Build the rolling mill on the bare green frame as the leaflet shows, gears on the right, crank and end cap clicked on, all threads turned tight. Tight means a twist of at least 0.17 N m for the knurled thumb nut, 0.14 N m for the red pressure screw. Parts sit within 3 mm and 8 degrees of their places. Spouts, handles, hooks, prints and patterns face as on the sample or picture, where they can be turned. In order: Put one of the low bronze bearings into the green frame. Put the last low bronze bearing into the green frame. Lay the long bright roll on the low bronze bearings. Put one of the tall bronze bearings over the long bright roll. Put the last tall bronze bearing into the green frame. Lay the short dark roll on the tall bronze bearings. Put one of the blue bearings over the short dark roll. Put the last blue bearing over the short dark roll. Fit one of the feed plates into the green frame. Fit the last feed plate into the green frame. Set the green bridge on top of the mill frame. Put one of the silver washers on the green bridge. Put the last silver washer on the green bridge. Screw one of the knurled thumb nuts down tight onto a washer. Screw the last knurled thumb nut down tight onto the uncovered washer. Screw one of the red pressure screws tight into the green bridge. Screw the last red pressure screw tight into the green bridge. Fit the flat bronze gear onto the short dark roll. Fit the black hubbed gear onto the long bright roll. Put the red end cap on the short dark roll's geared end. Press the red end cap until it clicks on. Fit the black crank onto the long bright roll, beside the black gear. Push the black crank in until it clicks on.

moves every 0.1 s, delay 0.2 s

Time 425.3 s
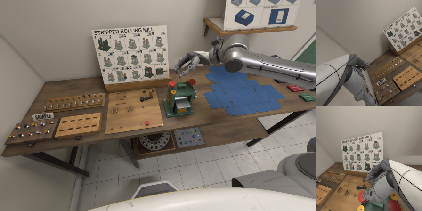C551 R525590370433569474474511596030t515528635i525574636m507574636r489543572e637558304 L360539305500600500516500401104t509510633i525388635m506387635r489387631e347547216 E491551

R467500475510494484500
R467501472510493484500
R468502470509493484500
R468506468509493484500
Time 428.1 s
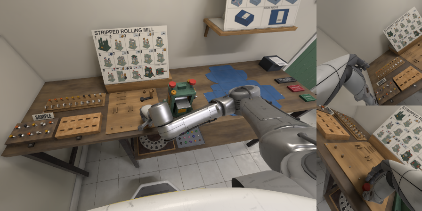C551 R487646336500600500450500587030t515528635i525574636m507574636r489543572e588593329 L360540305500600500516500401104t509510633i525388635m506387635r489387631e348547216 E491551

Rt500503500i500498500m500498500
Rt501506500i500495500m500494500
Rt501506500i500495500
Rt501505500i500494500m500494500
Rt500501500i500494500m500494500
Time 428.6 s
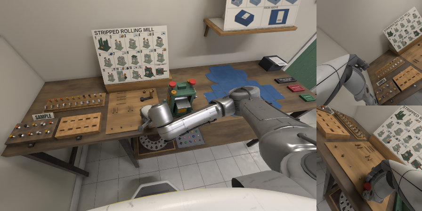C551 R487647336500600500450500587024t515531635i525572636m507571636r489543572e589594329 L360540305500600500516500401104t509510633i525388635m506387635r489387631e348547216 E491551

Rt500503499i500498499m500498499r500500499
Rt501509497i499498499m500498498r500500498
Rt502515496i499497499m500497498r500500497
Rt501513496i499495498r500500497
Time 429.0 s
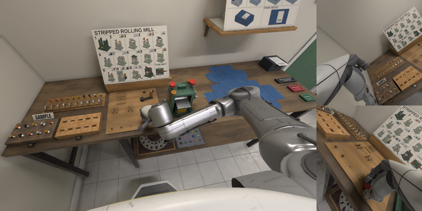C551 R487647336500600500450500587018t515532635i526567636m507566636r489543572e588594329 L360540305500600500516500401104t509510633i525388635m506387635r489387631e348547216 E491551

Rt501512497i499493498m500494498r500500497
Rt501511497r500500497
Rt501511497r500500497
Rt501511497r500500497
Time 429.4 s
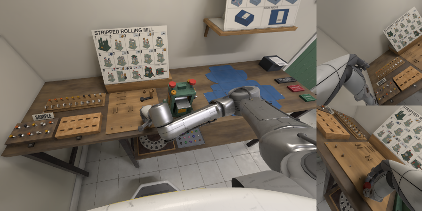C551 R487647336500600500450500587017t516535634i526568636m507568636r489543568e589594329 L360540305500600500516500401104t509510633i525388635m506387635r489387631e348547216 E491551

R501498499t501511497r500501497
R501491499t501511497r500501497e498492505
R501481500t501511497r500501497
R500467503t501511497r500501498
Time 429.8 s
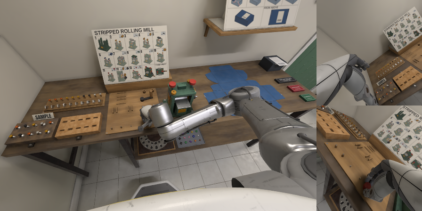C551 R487647336500600500450500587017t516535634i526568636m507567636r489544564e589594329 L360540305500600500516500401104t509510633i525388635m506387635r489387631e348547216 E491551

R499456508t501511497r500501499
R499448513t501511497r500502499e497464516
R499445516t501511497e498459516
R502445518499501502500t501511497e503459512
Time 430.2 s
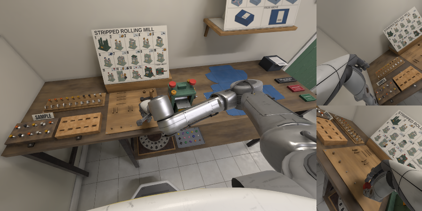C551 R487635338500600500450500587017t516535634i526568636m507567636r489545561e588586333 L360539305500600500516500401104t509510633i525388635m506387635r489387631e348547216 E491551

R507447520498502504500t501511497
R517453523495503509500t501511497
R527460524493505513500t501511497
R535470523491506516500t501511497
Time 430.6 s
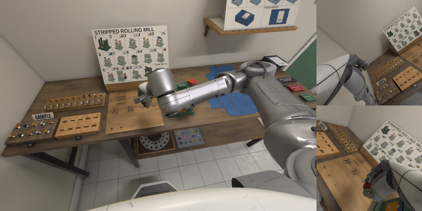C551 R488613345497600498451500587017t516535634i526568636m507567636r489547560e590570338 L360539305500600500516500401104t509510633i525388635m506387635r489387631e348547216 E491551

R536476521491506516500t501511497
R536482520491507517500t501511497
R535486519491507517500t501511497e545493468
R536489518491507516500t501511497
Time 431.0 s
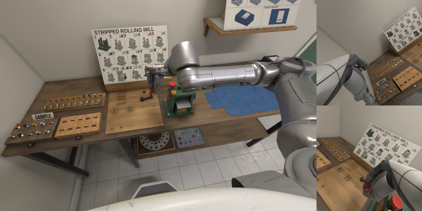C551 R497600353480597489457501590017t516535634i526568636m507567636r489547560e610564329 L360539305500600500516500401104t509510633i525388635m506387635r489387631e347547216 E491551

R536491517490506516500t501511497
R536493516490506517500t501511497
R536494516491507517500t501511497
R536495515491507516500t501511497
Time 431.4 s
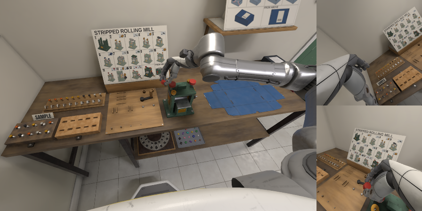C551 R510595361457588480465504594017t516535634i526568636m507567636r489547560e627561316 L360539305500600500516500401104t509510633i525388635m506387635r489387631e347548216 E491551

R536496514491506516500t501511497
R535496514491506516500t501511497
R535496515490507516500t501511497
R535497514490507516500t500511497
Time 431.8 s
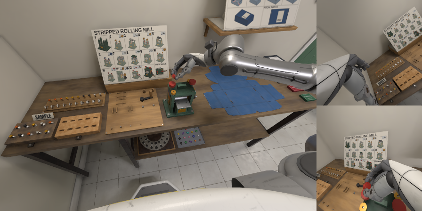C551 R525591368434570473472510596017t516535634i526568636m507567636r489547560e638557304 L360539305500600500516500401104t509510633i525388635m506387635r489387631e347547216 E491551

R535498513491507516500t500511497
R535499512491507516500t500511497
R535500512490506517500t500511497
R534503511490506517500t500511497
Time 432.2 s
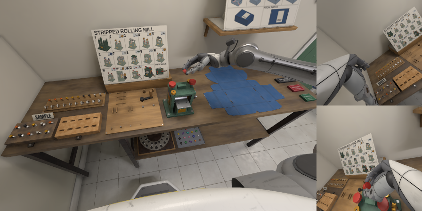C551 R538589374417549473478517596017t516535634i526568636m507567636r489547560e643556295 L360539305500600500516500401104t509510633i525388635m506387635r489387631e347547216 E491551

R534506510490506517500t500511497
R534511508490506516500t500511497
R534516505491506516500t500511497
R530528499492506514500t500511497e499534485
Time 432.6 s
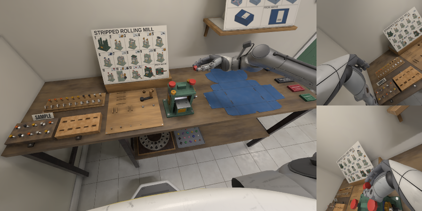C551 R552590380406524476482526595017t516535634i526568636m507567636r489547560e645564289 L360539305500600500516500401104t509510633i525388635m506387635r489387631e347547216 E491551

R525540492493504512500t500511497e495544482
R517549486496502507500t500511497e492547480
R508552481t500511497e492541481
R497547480t500511497e493530485
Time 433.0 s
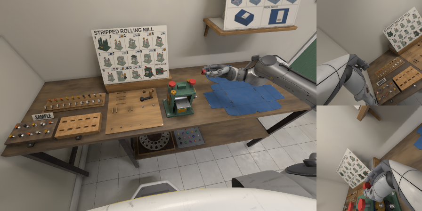C551 R564599380402503482484534593017t516535634i526568636m507567636r489547560e645579282 L360539305500600500516500401104t509510633i525388635m506387635r489387631e347547216 E491551

R489539482500500500500t500511497e493523490
R485522488t500511497e495513496
R484508493t500511497e497505501
R489500496t500511497
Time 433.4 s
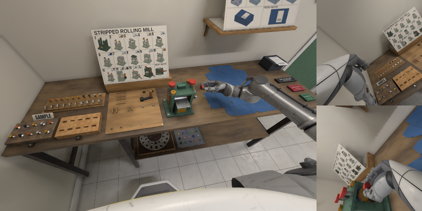C551 R564619373402500482483534592017t516535634i526568636m507567636r489547560e642593276 L360539305500600500516500401104t509510633i525388635m506387635r489387631e347547216 E491551

Rt500511497
R500499499t500511497
Rt500511497
Rt500511497
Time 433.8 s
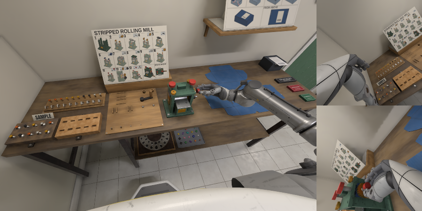C551 R560621371402500482483534592017t516535634i526568636m507567636r489547560e642594275 L360540305500600500516500401104t509510633i525388635m506387635r489387631e347548216 E491551

Rt500511497
Rt500511497
R499499500t500511497
Rt500511497
Rt500511497
Rt500511497
Rt500511497
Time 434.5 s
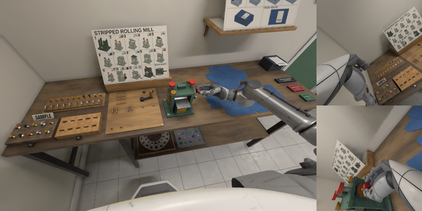C551 R559621372402500482483534592017t516535634i526568636m507567636r489547560e641594276 L360540305500600500516500401104t509510633i525388635m506387635r489387631e347548216 E491551

R500500498t500511497
R498500497500501502500t500511497
R496500496t500511497
R495500497t500511497
R494500497500500501500t500511497
R494499498t500511497
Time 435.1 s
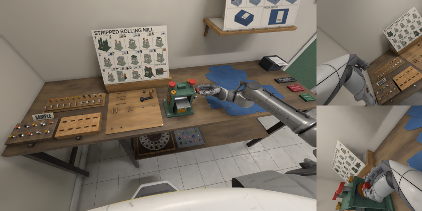C551 R558621371401498483484534593017t516535634i526568636m507567636r489547560e641595275 L360540305500600500516500401104t509510633i525388635m506387635r489387631e347548216 E491551

R494499498t500511497
R494499498t500511497
R496499498t500511497
Rt500511497
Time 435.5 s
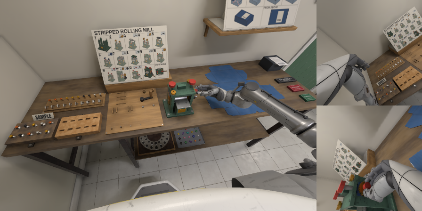C551 R556622371401497483483534593017t516534634i526568636m507567636r489547560e641596275 L360540305500600500516500401104t509510633i525388635m506387635r489387631e347548216 E491551

Rt500511497
Rt500511497
Rt500510497
Rt500505499i500497499m500497499
Rt500499500i500501500m500500501
Rm500501500
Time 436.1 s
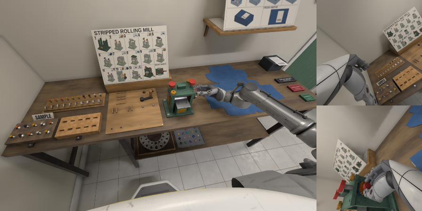C551 R555622370401497483484534593017t516534634i526568636m507567635r489547560e641596275 L360539305500600500516500401104t509510633i525388635m506387635r489387631e347548216 E491551

hold
Rt500499500i500501500m500501499
Ri500502500m500502500
Rt499495500i500506500m500506500r500499501
Rt499493500i500506500m500507500r500498505
Rt499495500m500507500r500499506
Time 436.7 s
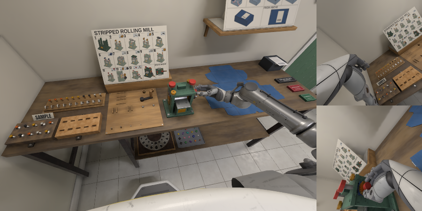C551 R555621370401497483483534593021t515532634i526570636m507569635r489547560e641596275 L360540305500600500516500401104t509510633i525388635m506387635r489387631e347548216 E491551

Rm500503500r500499506
Rr500499505
Rm500499500r500499504
R504499500r500499503
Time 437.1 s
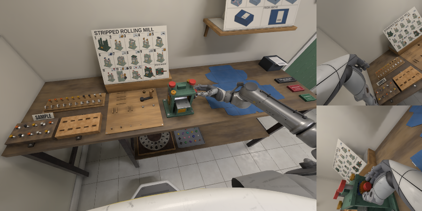C551 R555621370401497483483534593034t515526634i526576636m507576635r489545566e641596275 L360540305500600500516500401104t509510633i525388635m506387635r489387631e347548216 E491551

R509499501t500502500i500499500
R513499501500500499500t501505500i500495500m500496500
R513499500500500498500t501506500i500494500m500495500
R510499500500499498500t501505500i500494500m500495500
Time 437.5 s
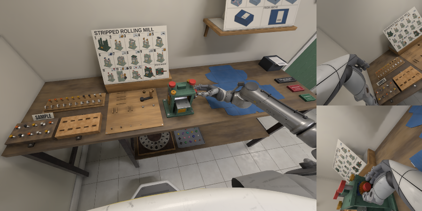C551 R556621371401497483483534593033t515526634i526576636m507576635r489543571e641596275 L360540305500600500516500401104t509510633i525388635m506387635r489387631e347548216 E491551

Rt501505500i500494500m500495500
Rt501505500i500494500m500495500
Rt501505500i500494500m500495500
Rt501505500i500494500m500495500
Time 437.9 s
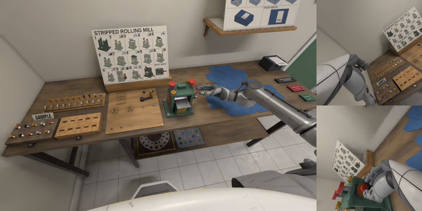C551 R560621371402499483483535592020t516533634i526568636m507570635r489543571e642594275 L360540305500600500516500401104t509510633i525388635m506387635r489387631e347548216 E491551

Rt501505500i500494500m500495500
Rt501504500i500493500m500495500
R500499499t501505500i500494500m500495500
R498499498t501504500m500494500
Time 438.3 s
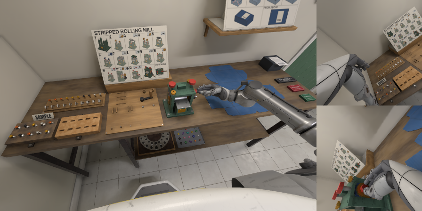C551 R560621371402499483483535592006t517539634i526560636m507563636r489543571e642594275 L360540305500600500516500401104t509510633i525388635m506387635r489387631e347548216 E491551

R496499498t500502500m500499500
R494499498t501506498i499496498m500497498
R494499498t501513495i498493497m499494497r500500497
R494499498t502516493i497492496m499492496
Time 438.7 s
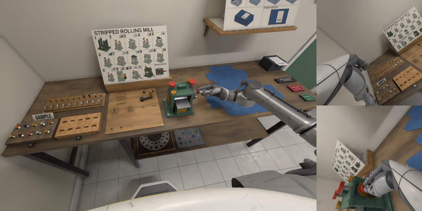C551 R559621371402499482483535592000t517544635i526555636m507557636r489543571e642594275 L360540305500600500516500401104t509510633i525388635m506387635r489387631e347548216 E491551

R493499497501500499500t500506498i498496498m500498499r500500497
R491499497t500502500i499498499m500501501r500500497
R490499496t500501500i500499500r500500497
R487500496t502508497i499495499m500498499r500501498
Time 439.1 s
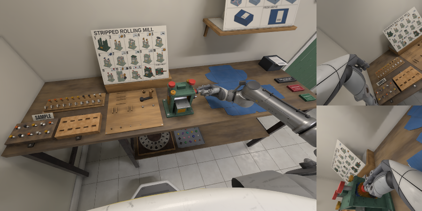C551 R558621371401500483484534593000t518546633i526555635m506553633r489543568e641594275 L360539305500600500516500401104t509510633i525388635m506387635r489387631e347548216 E491551

R486500495t501516494i497491497m500494497r500501498
R498499499500500500500t502518492i497491496m500493496r500501498
R499499498t502518493r500501497
Rt502518493
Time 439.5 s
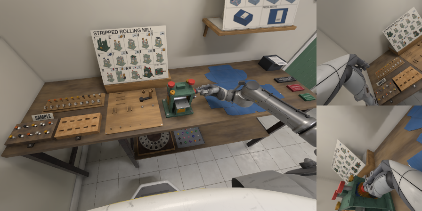C551 R556621371401500484485534593000t518546634i526553635m506553634r489544565e640594275 L360539305500600500516500401104t509510633i525388635m506387635r489387631e346548216 E491551

Rt502517493r500501498
R496499498500499500500t502517493
Rt501517493r500501499
R497499498t501517493
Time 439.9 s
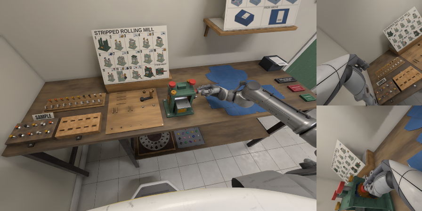C551 R558621371401500484485534593000t518547634i526554635m507552633r489545562e642594274 L360540305500600500516500401104t509510633i525388635m506387635r489387631e347547216 E491551

R504499499t500510495i498495497m500500499r500500501
R513498501t499494499i501509500m500512501r500498505
R521488503t497480501i501518501m501519502r500497508
R524474503t496478501m501520502r500499506
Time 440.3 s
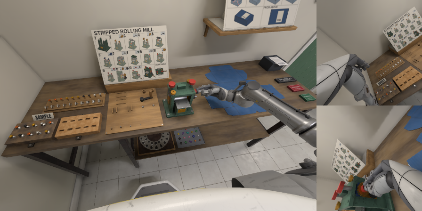C551 R558622371401500483484534593000t518548633i526555636m507553633r489546561e641594275 L360539305500600500516500401104t509510633i525388635m506387635r489387631e347548216 E491551

R518458502t497484501i499513500m499512501r500499506
R507447500t499494500i499505499e513466503
R493445503502498496500e512459510
R481449508504497492500e507455521
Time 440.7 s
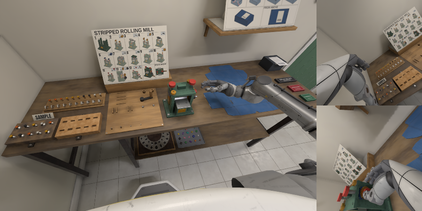C551 R566615372401500483484534593028t515529634i527572636m508573635r489544569e645589273 L360540305500600500516500401104t509510633i525388635m506387635r489387631e347548216 E491551

R471465513506496487500t500501500e500461529
R465482516507496484500
R462497517507496482500
R461504517508496482500
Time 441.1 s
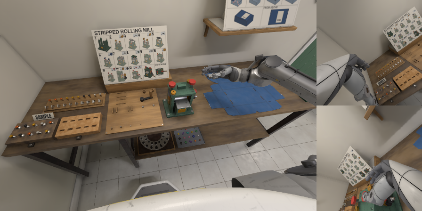C551 R560594376403511480484532594034t514526634i526575635m506576635r489543572e648572281 L360540305500600500516500401104t509510633i525388635m506387635r489387631e347548216 E491551

R461509517508496482500
R460513516508496481500
R460515515508496481500
R460515513509496481500
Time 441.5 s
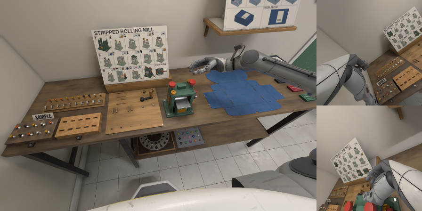C551 R545596383410537476485525596033t515526634i526576635m506576635r489543572e642564295 L360540305500600500516500401104t509510633i525388635m506387635r489387631e347548216 E491551

R460516510508496482500
R460516508508496481500
R461516505508496481500
R461515503509496482500
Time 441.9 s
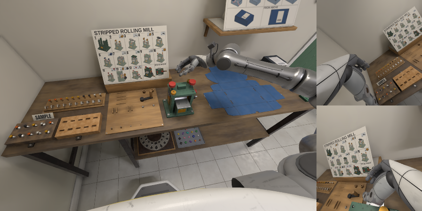C551 R529603388425561476485519597033t515526634i526576635m506576635r489543572e632565309 L360540305500600500516500401104t509510633i525388635m506387635r489387631e347548216 E491551

R462516499509496482500
R463516497508496482500
R463516495508496482500e461505527
R463516493508496482500
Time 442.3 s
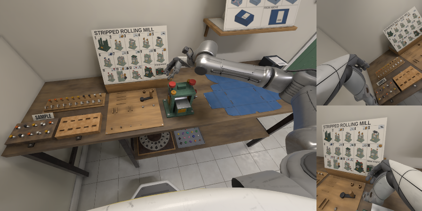C551 R514610390445581480483512598033t515526634i526576635m506576635r489543572e619570321 L360540305500600500516500401104t509510633i525388635m506387635r489387631e347548216 E491551

R464516490508496482500
R465516487508496482500
R465517485508495481500
R465517485508495481500
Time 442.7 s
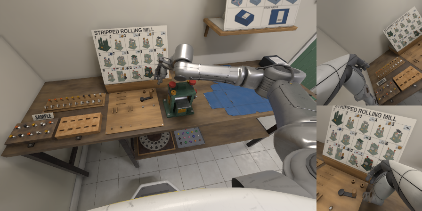C551 R500618388469594488479506598033t515526634i526576635m506576635r489543572e603572331 L360540305500600500516500401104t509510633i525388635m506387635r489387631e347548216 E491551

R465517485508495482500
R465518485508495482500e445500514
R468524486507496483500e446502510
R472531487506497485500
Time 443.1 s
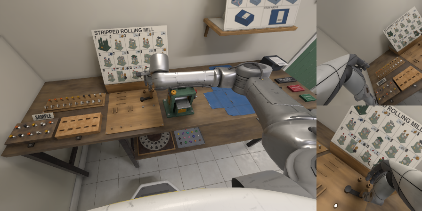C551 R487625383495600497474501597033t515526634i526576635m506576635r489543572e584574339 L360540305500600500516500401104t509510633i525388635m506387635r489387631e348548216 E491551

R482531491504498491500
R492523495502498496500
R500513498
hold
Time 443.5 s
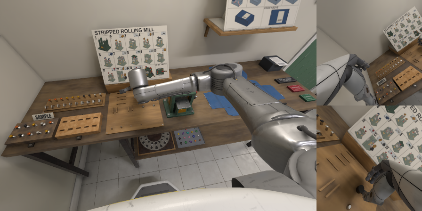C551 R476637379515599506469499595033t515526634i526576635m506576635r489543572e566577341 L360540305500600500516500401104t509510633i525388635m506387635r489387631e348547216 E491551

hold
hold
hold
hold
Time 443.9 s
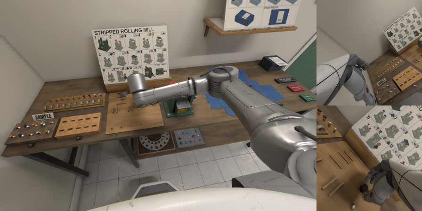C551 R475640378516598506468499595033t515526634i526576635m506576635r489543572e564579340 L360540305500600500516500401104t509510633i525388635m506387635r489387631e348547216 E491551

R502499500
R503499500
hold
hold
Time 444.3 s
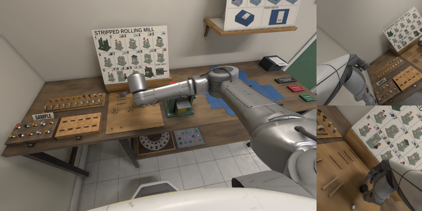C551 R476640378516599506468499595033t515526634i526576635m506576635r489543572e564579340 L360540305500600500516500401104t509510633i525388635m506387635r489387631e348548216 E491551

hold
R502504501
R503508502
R503510502
R502509500501500499500
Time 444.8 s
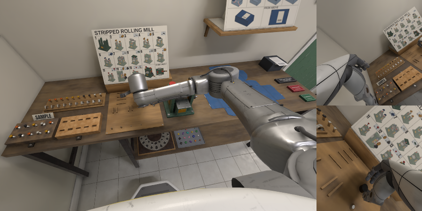C551 R476641379516599506469499595033t515526634i526576635m506576635r489543572e565579340 L360540305500600500516500401104t509510633i525388635m506387635r489387631e348547216 E491551

R501509499
R501507499
R501504499
hold
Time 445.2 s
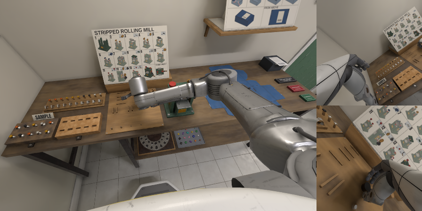C551 R477646379517598507469499595033t515526634i526576635m506576635r489543572e564582339 L360540305500600500516500401104t509510633i525388635m506387635r489387631e348548216 E491551

hold
Ri499498500m500499500
Rt501504500i499495500m500495500
Ri500495500
Ri500495500m500495500
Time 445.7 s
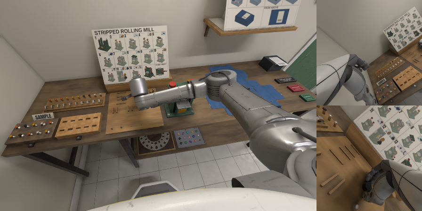C551 R477646379517598507469499595032t515527634i526574635m506575635r489543572e564582339 L360540305500600500516500401104t509510633i525388635m506387635r489387631e348548216 E491551

Rt500503500i500495500m500495500
Ri500495500m500495500
Rt500498500i500499500m500495500
Rt500504499i500498499m500498499r500500499
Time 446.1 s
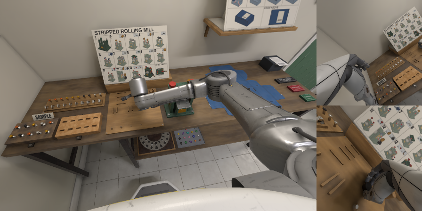C551 R477646379517598507469499595022t515530634i526568636m506568635r489543572e564582339 L360540305500600500516500401104t509510633i525388635m506387635r489387631e348548216 E491551

Rt501515496i499494498m500495497r500500497
Rt502520495i499491498m500494497
Rt501517495i499491497m500493497r500500497
Rt501517495i498490497m500492497r500500497
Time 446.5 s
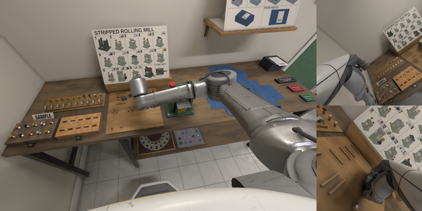C551 R477646379517598507469499595019t515532634i526567635m506567635r489543570e564582339 L360540305500600500516500401104t509510633i525388635m506387635r489387631e348548216 E491551

Rt501516495r500500497
Rt501517495r500500497
Rt501517495r500501497
R501497499t501518495m499491497r500501497
